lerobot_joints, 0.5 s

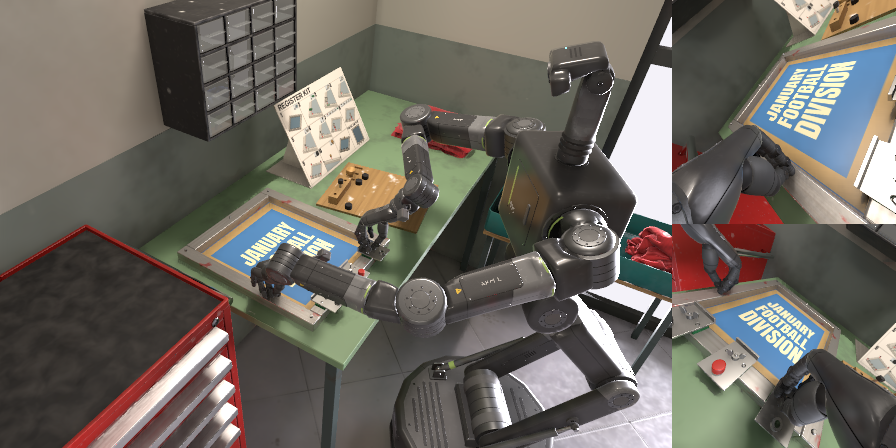R joints 76 43 -97 131 31 -91 113, 396 -128 62, 5 13 -99, 94 -33 0, 0, tips 9 41 122, 21 48 123, 5 63 125, -13 60 123, -27 56 109. L joints 72 12 -67 44 86 -57 -41, 640 44 40, 2 -1 -100, -47 88 -1, 0, tips 13 -49 121, 21 -44 123, 5 -49 123, -12 -51 122, -28 -88 110. Torso joints 284. Base. Camera 515 948 975, -1 -79 -61, -100 -2 5
{"right_j1.pos": 76.0, "right_j2.pos": 43.3, "right_j3.pos": -97.0, "right_j4.pos": 131.1, "right_j5.pos": 31.4, "right_j6.pos": -90.7, "right_j7.pos": 113.4, "right_grip.pos": 0, "right_thumb_x.pos": 9.3, "right_thumb_y.pos": 40.8, "right_thumb_z.pos": 122.3, "right_index_x.pos": 20.6, "right_index_y.pos": 48.0, "right_index_z.pos": 123.1, "right_middle_x.pos": 5.0, "right_middle_y.pos": 63.2, "right_middle_z.pos": 125.4, "right_ring_x.pos": -13.4, "right_ring_y.pos": 60.4, "right_ring_z.pos": 122.8, "right_little_x.pos": -27.4, "right_little_y.pos": 56.0, "right_little_z.pos": 109.1, "left_j1.pos": 71.8, "left_j2.pos": 12.2, "left_j3.pos": -67.1, "left_j4.pos": 44.3, "left_j5.pos": 86.1, "left_j6.pos": -56.5, "left_j7.pos": -40.8, "left_grip.pos": 0, "left_thumb_x.pos": 13.1, "left_thumb_y.pos": -48.5, "left_thumb_z.pos": 121.2, "left_index_x.pos": 20.8, "left_index_y.pos": -44.3, "left_index_z.pos": 122.8, "left_middle_x.pos": 5.1, "left_middle_y.pos": -49.0, "left_middle_z.pos": 123.4, "left_ring_x.pos": -12.1, "left_ring_y.pos": -50.7, "left_ring_z.pos": 121.7, "left_little_x.pos": -27.6, "left_little_y.pos": -88.1, "left_little_z.pos": 109.6, "t1.pos": 284.2, "forward.pos": 0.0, "left.pos": 0.0, "turn_left.pos": 0.0}

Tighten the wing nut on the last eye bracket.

{"right_j1.pos": 78.5, "right_j2.pos": 44.8, "right_j3.pos": -94.5, "right_j4.pos": 133.3, "right_j5.pos": 36.0, "right_j6.pos": -93.9, "right_j7.pos": 111.9, "right_grip.pos": 15, "right_thumb_x.pos": 14.1, "right_thumb_y.pos": 32.6, "right_thumb_z.pos": 123.9, "right_index_x.pos": 20.9, "right_index_y.pos": 61.6, "right_index_z.pos": 125.0, "right_middle_x.pos": 4.0, "right_middle_y.pos": 63.1, "right_middle_z.pos": 125.4, "right_ring_x.pos": -12.4, "right_ring_y.pos": 63.7, "right_ring_z.pos": 121.8, "right_little_x.pos": -27.4, "right_little_y.pos": 64.9, "right_little_z.pos": 109.1, "left_j1.pos": 70.7, "left_j2.pos": 11.6, "left_j3.pos": -67.3, "left_j4.pos": 42.7, "left_j5.pos": 86.2, "left_j6.pos": -56.2, "left_j7.pos": -42.1, "left_grip.pos": 1, "left_thumb_x.pos": 21.1, "left_thumb_y.pos": -82.4, "left_thumb_z.pos": 98.2, "left_index_x.pos": 19.0, "left_index_y.pos": -27.4, "left_index_z.pos": 113.1, "left_middle_x.pos": 4.9, "left_middle_y.pos": -38.3, "left_middle_z.pos": 118.3, "left_ring_x.pos": -12.2, "left_ring_y.pos": -51.2, "left_ring_z.pos": 121.8, "left_little_x.pos": -27.5, "left_little_y.pos": -87.5, "left_little_z.pos": 110.1, "t1.pos": 283.5, "forward.pos": 0.0, "left.pos": 0.0, "turn_left.pos": 0.0}
